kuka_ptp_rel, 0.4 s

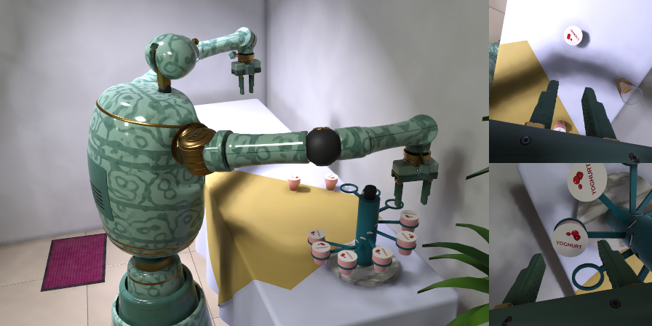R joints 115 51 -114 51 -108 104 -104, 583 -513 219, 0 -1 -100, -93 37 -1, 66. L joints 117 45 -97 62 142 -125 146, 595 382 306, 0 -1 -100, 100 -9 0, 30. Torso joints 274. Base. Camera -436 -1344 928, 46 78 -43, 86 -51 -2

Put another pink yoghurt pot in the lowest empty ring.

R: PTP_REL {A1 1.06, A2 -0.28, A3 -0.33, A4 -0.37, A5 -0.36, A6 1.26, A7 -0.76}
L: PTP_REL {A1 0.02, A2 0.07, A3 0.01, A4 0.07, A5 0.00, A6 0.00, A7 0.01}
